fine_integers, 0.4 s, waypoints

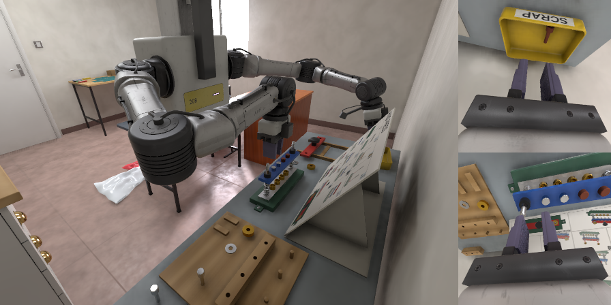R 418 -74 175, -1 -1 -100, -2 100 -1, 23. L 624 382 120, 30 3 -95, -11 99 0, 23. Base. Camera 676 -587 472, -56 68 -47, 78 62 -4
41790,-7440,17497,275,-31351,163,2327,62353,38159,12006,-1508,28316,180,2345,0,0,0

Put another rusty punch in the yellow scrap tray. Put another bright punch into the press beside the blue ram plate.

42829,-20880,15894,252,-31346,158,2649,55168,25420,14555,-1097,29412,46,2345,7,-8,3
